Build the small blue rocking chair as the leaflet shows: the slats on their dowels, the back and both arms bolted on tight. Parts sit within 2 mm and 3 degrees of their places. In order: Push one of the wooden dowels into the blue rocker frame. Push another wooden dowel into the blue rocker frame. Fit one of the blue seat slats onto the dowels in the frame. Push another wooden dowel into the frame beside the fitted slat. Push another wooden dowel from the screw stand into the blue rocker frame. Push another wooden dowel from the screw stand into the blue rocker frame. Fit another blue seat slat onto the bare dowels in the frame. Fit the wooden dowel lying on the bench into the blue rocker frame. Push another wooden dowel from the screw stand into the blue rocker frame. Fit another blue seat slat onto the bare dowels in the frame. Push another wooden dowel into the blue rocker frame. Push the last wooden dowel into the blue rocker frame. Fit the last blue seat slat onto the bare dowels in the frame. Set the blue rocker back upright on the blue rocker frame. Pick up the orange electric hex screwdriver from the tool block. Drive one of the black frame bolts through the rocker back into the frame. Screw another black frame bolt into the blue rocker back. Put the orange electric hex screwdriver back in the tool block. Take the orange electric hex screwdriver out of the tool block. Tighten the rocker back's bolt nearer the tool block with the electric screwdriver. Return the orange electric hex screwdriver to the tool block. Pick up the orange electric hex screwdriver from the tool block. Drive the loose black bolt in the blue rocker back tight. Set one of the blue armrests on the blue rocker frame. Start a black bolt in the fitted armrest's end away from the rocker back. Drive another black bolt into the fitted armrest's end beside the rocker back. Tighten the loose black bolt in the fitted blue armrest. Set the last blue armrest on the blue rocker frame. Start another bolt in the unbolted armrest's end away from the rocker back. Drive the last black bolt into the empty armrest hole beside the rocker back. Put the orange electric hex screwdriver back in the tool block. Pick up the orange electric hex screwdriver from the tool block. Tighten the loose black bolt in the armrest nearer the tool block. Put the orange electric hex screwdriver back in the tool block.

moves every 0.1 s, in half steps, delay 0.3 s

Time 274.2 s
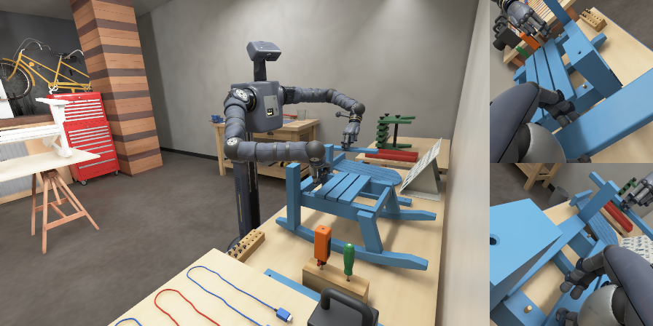C518 R569601487508598516543483589017t515531624i524563625m506563625r490540566l478539560e486558484 L635582568498600497563503578041t515481624i524426625m506425625r490457556l478459551e643520663

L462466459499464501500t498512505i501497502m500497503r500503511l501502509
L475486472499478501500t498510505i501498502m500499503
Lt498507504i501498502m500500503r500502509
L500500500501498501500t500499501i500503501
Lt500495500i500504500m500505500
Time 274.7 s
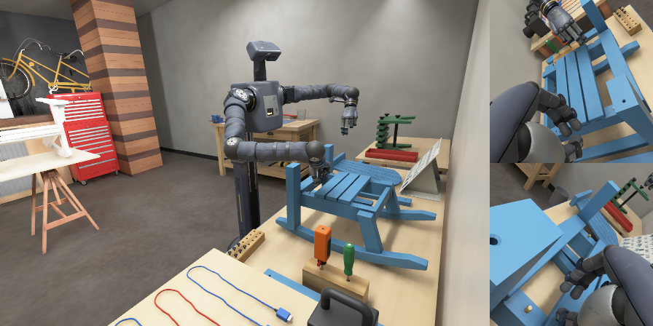C518 R569601487508598516543483589017t515531624i524563625m506563625r490540566l478539560e486558484 L626565559499600496542504591012t516464622i523437624m506437624r490459561l479460555e644514661

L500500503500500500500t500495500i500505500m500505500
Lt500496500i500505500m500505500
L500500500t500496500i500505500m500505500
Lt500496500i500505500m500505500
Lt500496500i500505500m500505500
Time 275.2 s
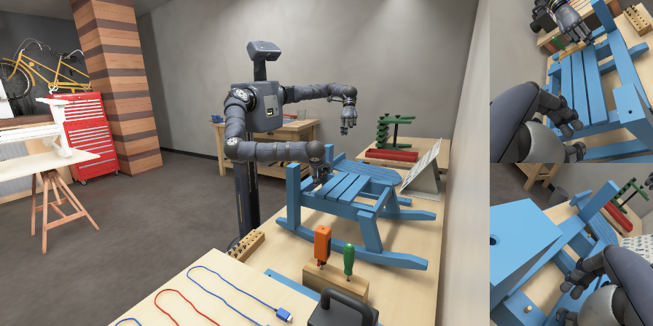C518 R569601487508598516543483589017t515531624i524563625m506563625r490540566l478539560e486558484 L626565559499600497540503592008t515464624i524440625m506442625r490460566l479461560e644514661

L500512500t500509500i500492500m500490500
L500538500500504500500t500516500i500485500m500483500
L503568500500508500500
L507592501501510499500
L507604501501510499500
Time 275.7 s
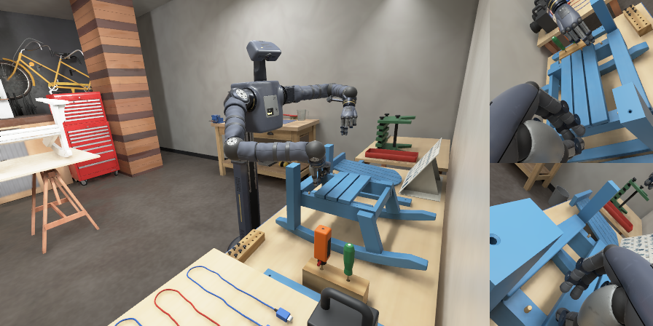C518 R569601487508598516543483589017t515531624i524563625m506563625r490540566l478539560e486558484 L626567559499600497541503591007t515464624i524442626m506442626r490460566l479461560e644516660

L506610503501510499500e501540479
L506612503501512499500e501538476
L507610501500512500500e500542475
L506610500500510500500
L504610501501510499500
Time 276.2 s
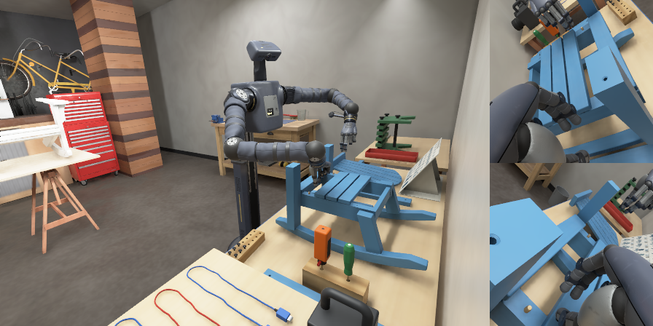C518 R569601487508598516543483589017t515531624i524563625m506563625r490540566l478539560e486558484 L628593560499600499549502587031t515476624i524430626m506430626r490460566l479461560e645526656

L504610501501512499500
L507610501500512497500
L507608501500510497500e484558465
L507606501500510500500e480558463
L504598501500510500500e477558466
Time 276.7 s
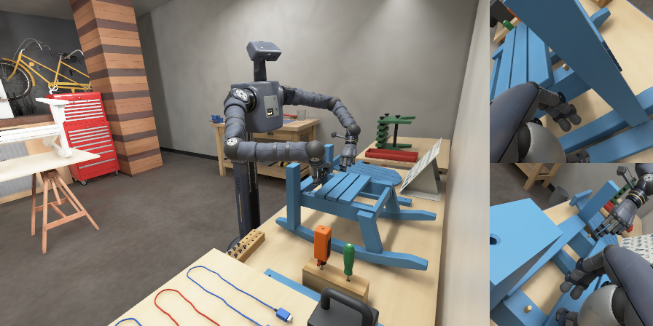C518 R569601487508598516543483589017t515531624i524563625m506563625r490540566l478539560e486558484 L629622560499600500558501581031t515476624i524430626m506430626r490460566l479461560e642541648

L501582501e477552472
L501564501500504497500
L501550501
L500542500
L500538500
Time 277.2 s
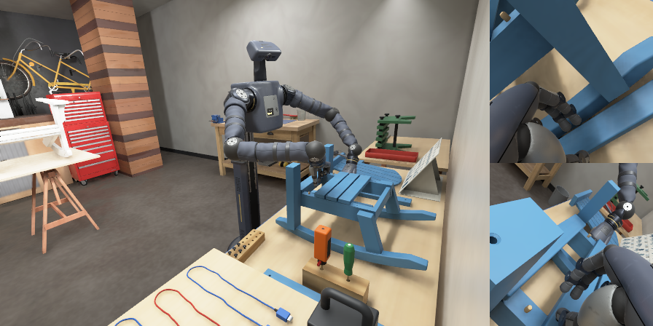C518 R569601487508598516543483589017t515531624i524563625m506563625r490540566l478539560e486558484 L631647560499600500564500577031t515476624i524430626m506430626r490460566l479461560e637555639

L500532500
hold
hold
hold
L500506500
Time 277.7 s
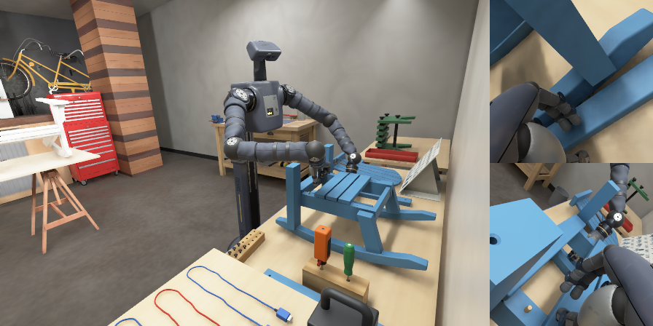C518 R569601487508598516543483589017t515531624i524563625m506563625r490540566l478539560e486558484 L631658560500600500565500576031t515476624i524431626m506430625r490460566l479461560e633561636

L501510501
L503512506i500499500
L509512511
L514512517
L517512520
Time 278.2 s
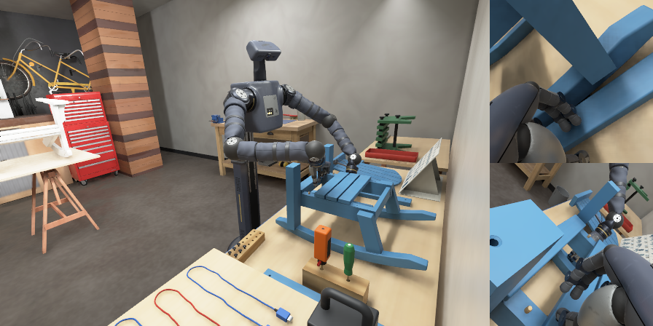C518 R569601487508598516543483589017t515531624i524563625m506563625r490540566l478539560e486558484 L631658560500600499565501576031t515476624i524431625m506430625r490460566l479461560e633561636

L518512524
L518512524
L518512524i499505500
L518512524
L518512524i499506499e504496504
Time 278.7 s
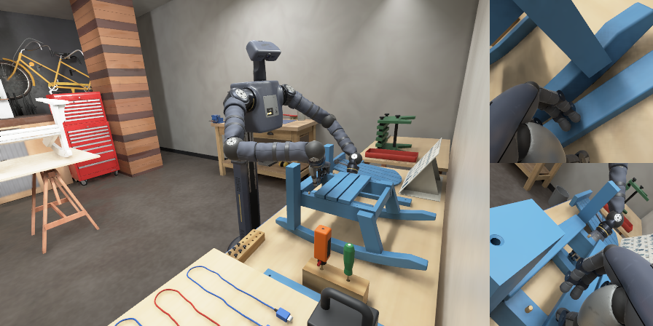C518 R569601487508598516543483589017t515531624i524563625m506563625r490540566l478539560e486558484 L634658563499600499565501576034t515476624i524426626m506429625r490460566l479461560e633562638

L516512524504500499500i499508499
L514506520i499508499
L511496517i499508499
L507480510
L503468503i500501500
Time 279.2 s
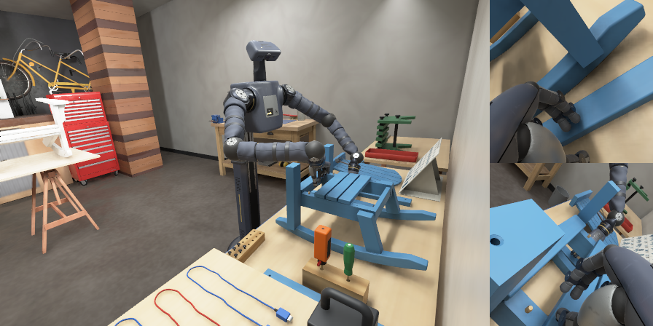C518 R569601487508598516543483589017t515531624i524563625m506563625r490540566l478539560e486558484 L637658567499600500564501577032t515476624i524429626m506430625r490460566l479461560e634560641

L500476500i501497501
L500490500i501496501
hold
Li500498500
hold
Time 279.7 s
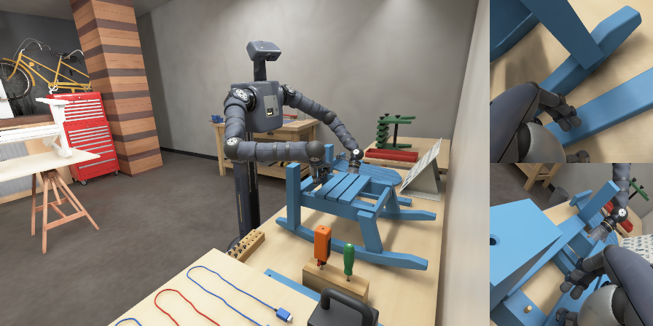C518 R569601487508598516543483589017t515531624i524563625m506563625r490540566l478539560e486558484 L638653569500600501564500576030t515476624i524432626m506430626r490460566l479461560e636557643

hold
L483488503499500501500t500508500i500492500m500492500
L465476507t500516500i500484500m500484500
L452466511496500501500
L448462513
L455468511497500503500e509474525
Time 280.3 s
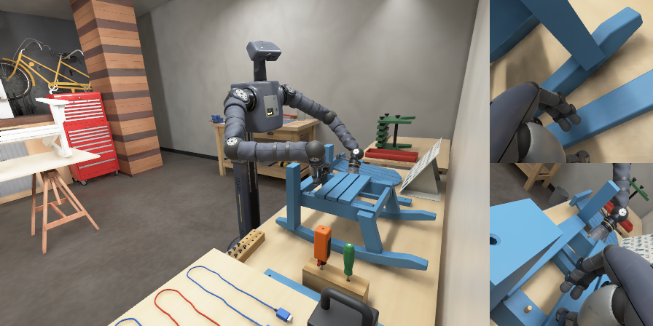C518 R569601487508598516543483589017t515531624i524563625m506563625r490540566l478539560e486558484 L636651569499600500565500576039t515480624i524426626m506426626r490460566l479461560e636555646

L466476506
L482488501
L493496501
hold
L501500501
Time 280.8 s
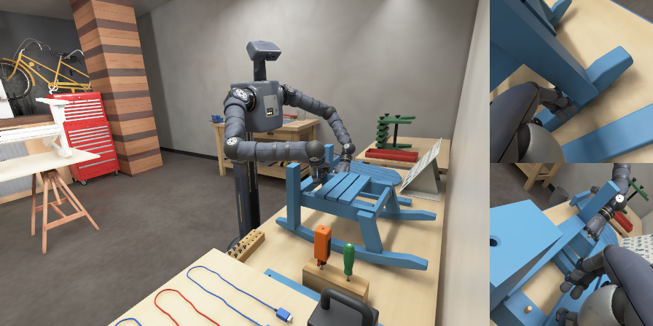C518 R569601487508598516543483589017t515531624i524563625m506563625r490540566l478539560e486558484 L625644571498600498564503576063t515492624i524414626m506414626r490460566l479461560e638550652

L501504499
L514514486500506500500
L528528472500512500500
L535540462500514500500
L534546460500514500500
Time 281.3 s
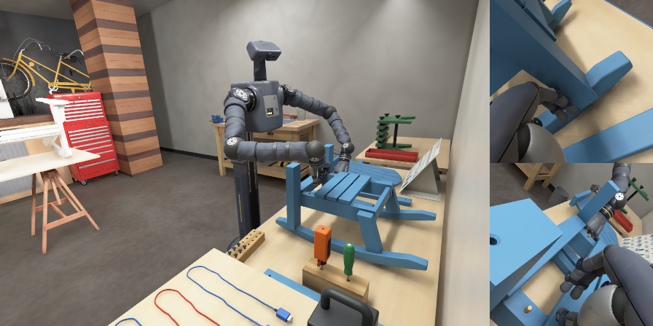C518 R569601487508598516543483589017t515531624i524563625m506563625r490540566l478539560e486558484 L625644571498600498565503576063t515492624i524414626m506414626r490460566l479461560e638551651

L524546470500510500500
L511544486500506500500
L504540496
L503536500
L501522501
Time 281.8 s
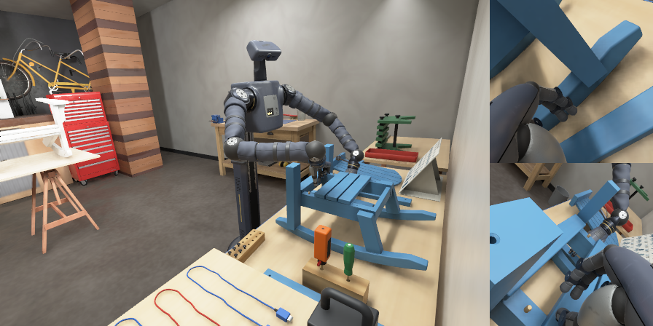C518 R569601487508598516543483589017t515531624i524563625m506563625r490540566l478539560e486558484 L633655563497600498573503569063t515492624i524414626m506414626r490460566l479461560e633561636

L500508500
hold
hold
Lt500495500i500503500m500504500
Lt500494500i500504500m500505500
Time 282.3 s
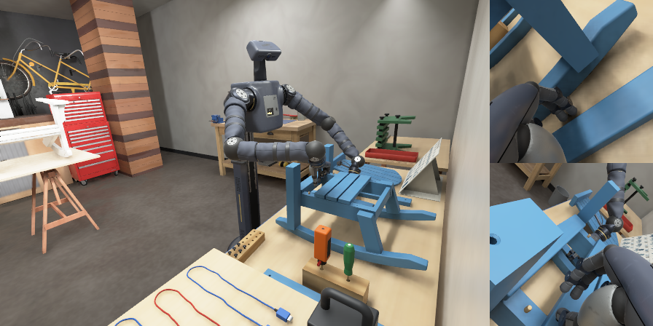C518 R569601487508598516543483589017t515531624i524563625m506563625r490540566l478539560e486558484 L633661562497600498573503568063t515492624i524414626m506414626r490460566l479461560e630565633

Li500504500m500505500
Lt500495500i500505500m500505500
Lt500496500i500505500m500505500
Lt500496500i500505500m500505500
Lt500496500i500505500m500506500
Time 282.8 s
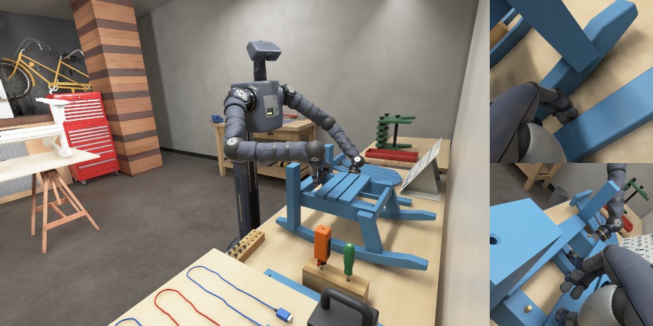C518 R569601487508598516543483589017t515531624i524563625m506563625r490540566l478539560e486558484 L633661562497600498573503568052t515486624i524419626m506420626r490460566l479461560e630564633

Lt500496500i500505500m500502500
Lt500501500i500506500m500500499
Lt500497500i500502500m500503499
Lt500488498i499505499m500507498r500500498l500500498
Lt501478496i499508498m500510498r500500497
Lt502477495i499510498m500510497l500500497
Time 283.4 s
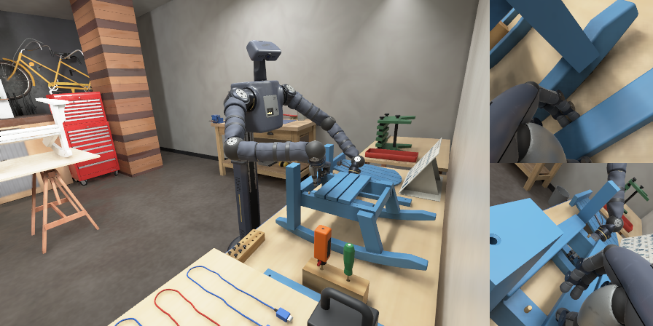C518 R569601487508598516543483589017t515531624i524563625m506563625r490540566l478539560e486558484 L633661562497600498573503568044t515484625i524426626m506425625r490460566l479461560e630564633

Lt502477495i499511498m500511497r500500497
Lm500512497r500500497l501500498
Lr500500497l501499498
Lr500500497l501499498
L500496500
L500480500r500499497l500500498e514484508
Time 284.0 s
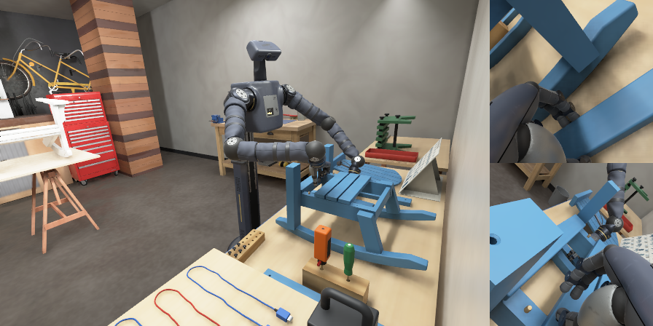C518 R569601487508598516543483589017t515531624i524563625m506563625r490540566l478539560e486558484 L633661562497600498573503568041t515482624i524426625m507426625r490460561l479460556e630564633

L500460500e523470520
L501436501l500500498e530458530
L500416500r499499498l500499498e531450534
L500398500e533440538
L500390500e530436538
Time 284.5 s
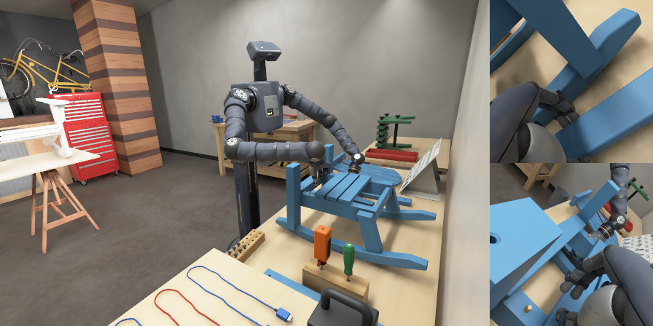C518 R569601487508598516543483589017t515531624i524563625m506563625r490540566l478539560e486558484 L633653562498600498573503568041t515482624i524426625m507426625r490459558l479460553e635559637

L500386500r500498499l500499499e526436534
L500384500e521440532
L500386500e517442528
L500386500e513446527
L500384500e510448524
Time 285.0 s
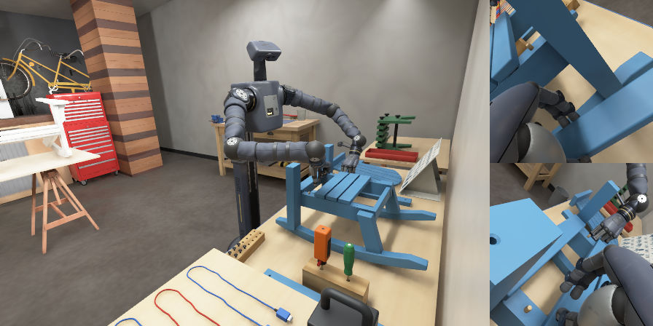C518 R569601487508598516543483589017t515531624i524563625m506563625r490540566l478539560e486558484 L633625562498600498573503568041t515482624i524426625m507426625r490457556l478458551e642543647

L500386500e509452520
L499386499e507452516
L499386499e506454511
L494386494500494500500e504454510
L489390489500488500500
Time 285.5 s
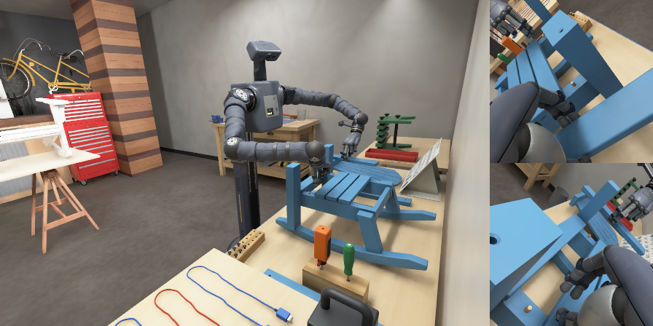C518 R569601487508598516543483589017t515531624i524563625m506563625r490540566l478539560e486558484 L633595562498600498573503568041t515482624i524426625m507426625r490457556l478458551e645529653

L477404477499478501500
L469424469500468500500
L465450465501464501500
L463474463501462501500
L463490463499460501500e501480482
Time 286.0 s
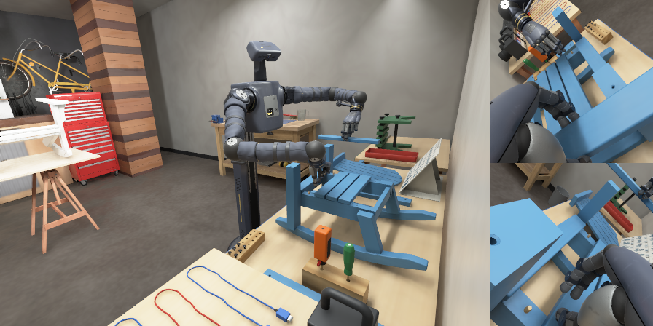C518 R569601487508598516543483589017t515531624i524563625m506563625r490540566l478539560e486558484 L629568558498600497562503579041t515482624i524426625m507426625r490457556l478458551e645519655

L463496463499460501500e504478482
L462498465500462500500
L460498463500462500500
L462498462500460500500
L463498463500460500500
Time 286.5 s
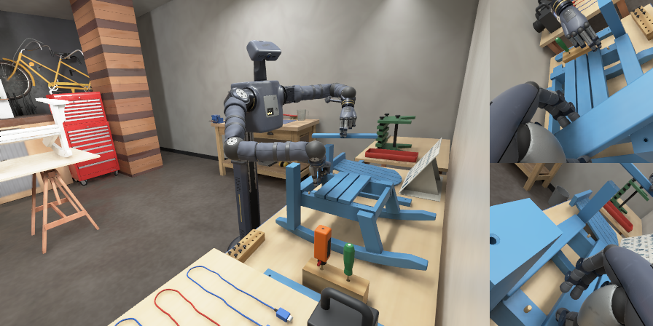C518 R569601487508598516543483589017t515531624i524563625m506563625r490540566l478539560e486557484 L619565548499600497531503595041t515482624i524426625m507426625r490457556l478458551e646513649

L463500463500460500500
L463500463500460500500
L463498463500462500500
L462498465499462499500
L462502465499460499500e489500421
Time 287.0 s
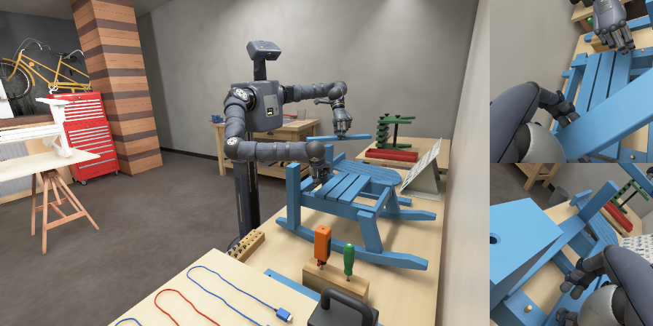C518 R569601487508598516543483589017t515531624i524563625m506563625r490540566l478539560e486558484 L609565538500600497496503600041t515482624i524426625m507426625r490457556l478458551e647512635

L462508462499460501500e481502414
L462522462499460501500e477510412
Re500502500 L460538460500462500500e470520408
Re499502501 L459558462500462500500e463536407
L460574460500462500500e456550411
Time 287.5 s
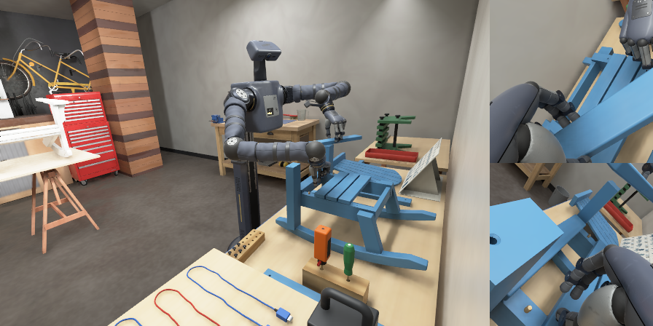C518 R569601487508598516543483589017t515531624i524563625m506563625r490540566l478539560e486558484 L600567528501600497461504592041t515482624i524426625m507426625r490457556l478458551e643513614

L460590463500464500500e452560418
L462596465500468500500e446566427
L466598469500472500500e445570439
L472592472500474500500t505477495i499509498m498513496e446564452
L483578483499482499500t508477495e460554472
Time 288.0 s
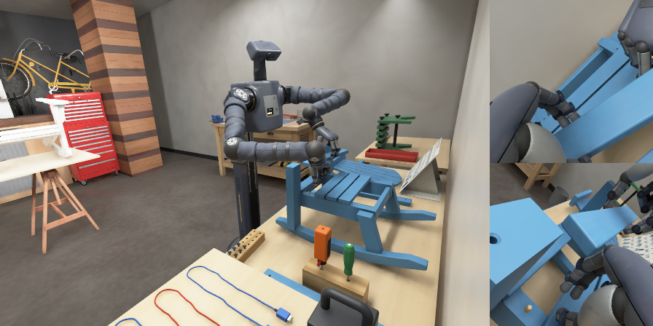C518 R569602487508598516543483589017t515531624i524563625m506563625r490540566l478539560e486558484 L589588518502600498433503574041t513482624i524427625m507426625r490457556l478458551e631527591

R500496503 L493558493e477536489
R499482504494502503500 L500532500t510476495e492516497
R497464506489506506500
R494448506483510509500 Lt502476495m500510497
R494440506483510509500
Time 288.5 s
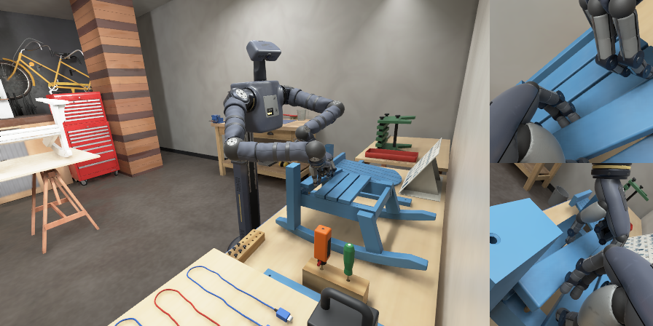C518 R569600487507599514543484589017t515531624i523562625m506563625r490540566l478539560e485557484 L585606514503600498425504566041t517483625i523427625m505427625r490457556l478458551e623538585

R496448504486508509500
R497462503490506507500 Lt499477495
R499480501
R500492500
R500498500500500500500
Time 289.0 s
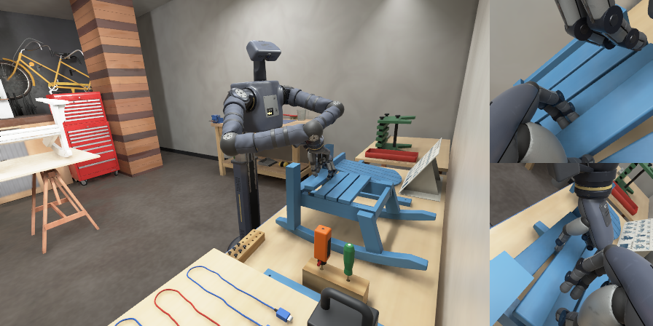C518 R567587487500600501551499586017t515531624i524563625m506563625r490540566l478539560e483551481 L585606514503600498424504565041t519482625i523427625m506427625r490457556l478458551e623538585

Lt498477495
hold
L499498501506504497500
L497498503508506494500
hold
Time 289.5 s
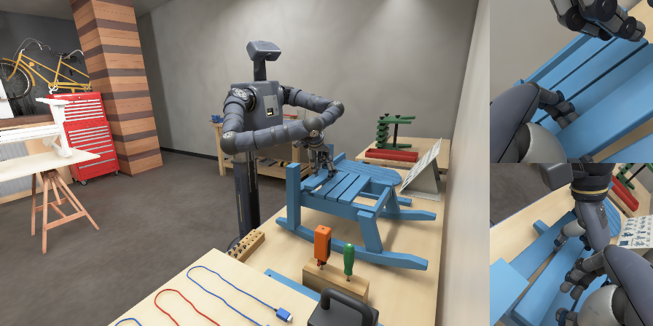C518 R567586487500600500551500586017t515531624i524563625m506563625r490540566l478539560e483551481 L585606514503600498424504565041t516482625i523427625m506427625r490457556l478458551e623538585

L499498501501502499500
hold
hold
L500498500501498499500
L500500497503496497500
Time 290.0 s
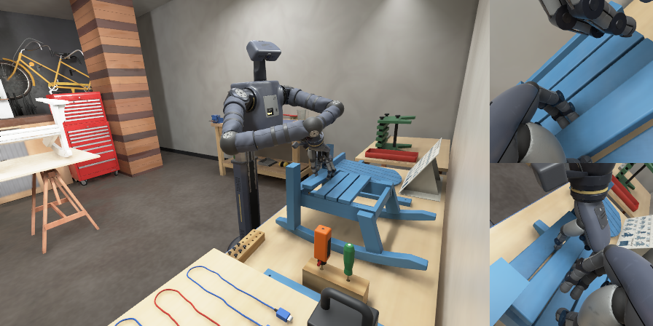C518 R567586487500600500551500586017t515531624i524563625m506563625r490540566l478539560e483551481 L585606515505600502426503568041t516482625i523427625m506426625r490457556l478458551e622537584

L499504499
L500506500
hold
hold
hold
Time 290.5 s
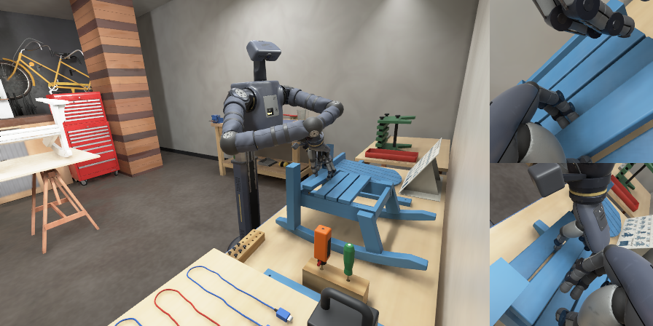C518 R567586487500600500551500586017t515531624i524563625m506563625r490540566l478539560e483551481 L585607515507600503425503566041t516482625i523427625m506426625r490457556l478458551e621538583

hold
L499498501497500500500
L499498501496498501500
L500500503496498504500
L503500503494500506500
L503500503493500507500
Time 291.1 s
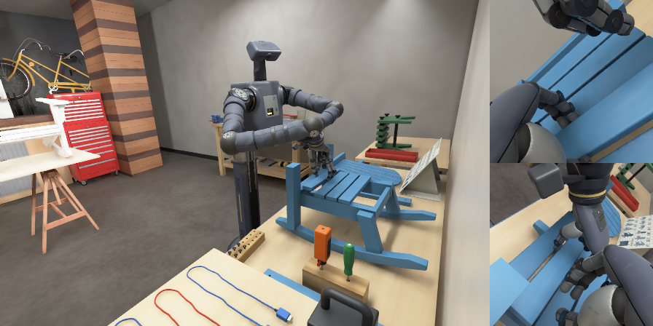C518 R567586487500600500551500586017t515531624i524563625m506563625r490540566l478539560e483551481 L585607515507600502425504566041t516482625i523427625m506426625r490457556l478458551e621538583

L500498503494500506500t499477494i500509498m500512496
L500498503496500504500
hold
hold
L500500500
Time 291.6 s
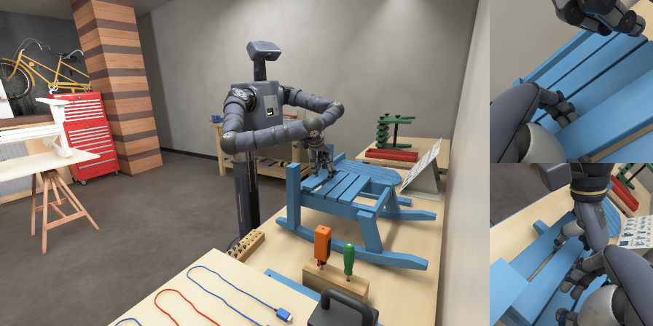C518 R567586487500600500551500586017t515531624i524563625m506563625r490540566l478539560e483551481 L585607515502600497425503566041t515482624i524427625m506426625r490457556l478458551e623539586

Lt500480496i500507499m500510497
Lt500485498i500505500m500508498
Lt499489499i500503500m500506499
Lt499492499i500502500m500505499
Lt499493499m500504499r500500501l500501501
Lt500494499i500501499r500501502l501501502
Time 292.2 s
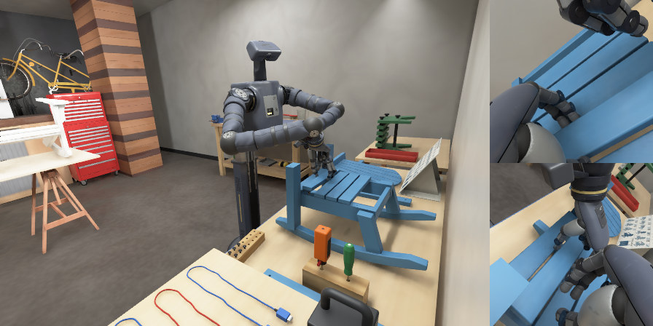C518 R567586487500600500551500586017t515531624i524563625m506563625r490540566l478539560e483551481 L585607515501600497424503565042t515483625i524426626m506426625r490457556l478458551e623539586

Lt500495499m500503499r500501503l501501503
Lt500496499r500501503l501501503
Lr500501503l500501503
L500498500t500496500r500501503
Lm500502500l500501502
L500500500t500497500i500501500
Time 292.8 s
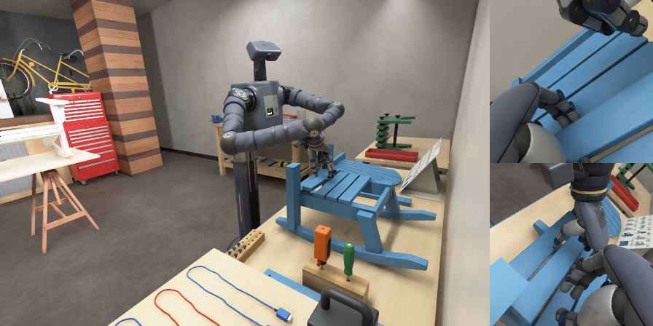C518 R567586487500600500551500586017t515531624i524563625m506563625r490540566l478539560e483551481 L585607515501600497425503566043t514484624i524426625m506426625r490458560l479460554e624539586

L500500500t500499500i500501500m500501500r500500499l500500499
Lt500501500i500499500m500499500
Lt500502500i500498500m500498500
Lt500503500i500496500m500496500
Lt500504500i500496500m500496500
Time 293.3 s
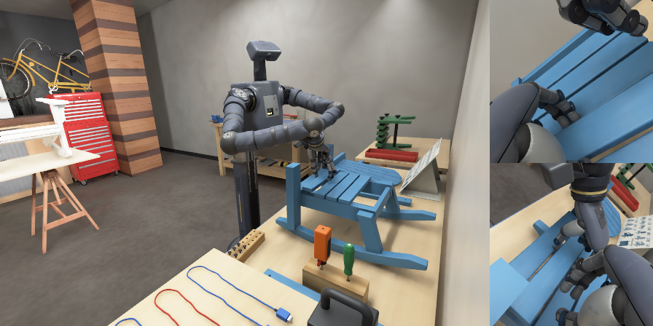C518 R567586487500600500551500586017t515531624i524563625m506563625r490540566l478539560e483551481 L585607515501600497425503566044t514485625i524426625m506425626r490459561l478460555e623539586

Lt500502500i500496500m500496500r500500501l500500501
Lr500500502l501501502
L500498500r500501504l501501504
L500486500501500499500
L500472500t501499500r500501503
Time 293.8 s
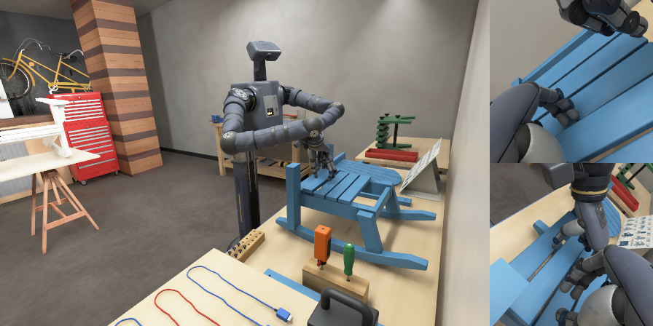C518 R567586487500600500551500586017t515531624i524563625m506563625r490540566l478539560e483551481 L585607515501600497425503566053t514488625i524421625m506420626r490459561l478461556e623539586

L500468500501500499500r500500502l500500501
L500472500e503480494
L500484500
hold
hold
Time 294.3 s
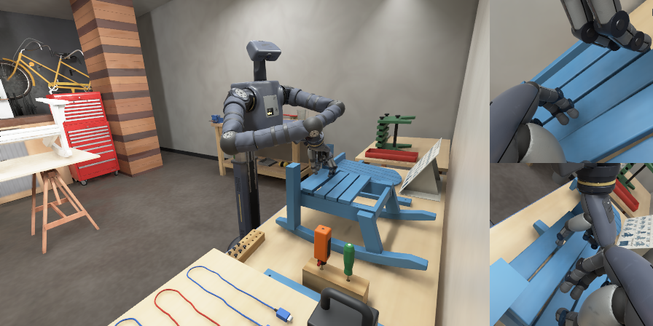C518 R567586487500600500551500586017t515531624i524563625m506563625r490540566l478539560e483551481 L585601515502600497425503566053t515487625i524420625m506420626r490460566l479461559e624536585

hold
R500502500500510500500t500491500i500509500m500509500 L504476507
R499504501499522501500t500483500i500517500m500517500 L510452513
R500506503499530501500t500481500i500519500m500519500 L517428517
R500508503500536500500 L518414521e527446518
R501508501500538500500 L520406523
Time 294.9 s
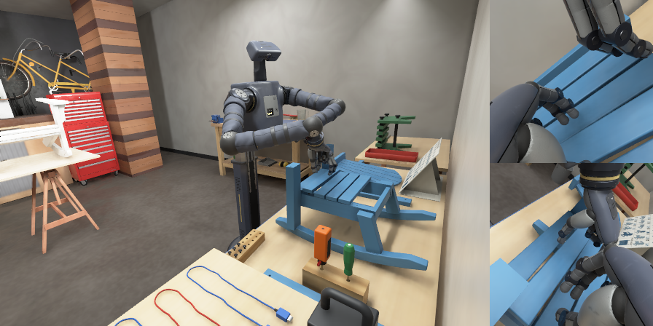C518 R567587487500600500555500583025t515527624i524567625m506567625r490540566l478539560e481551481 L586597515502600498425503566053t515487625i524420625m506420626r490460566l479461559e626533586

R499506501500538500500e466492503 L520404523
R499506501500536500500 L521408521
R499508501500536500500 L518414518
R500508503500538500500 L514430517
R500508500499538501500 L510450513
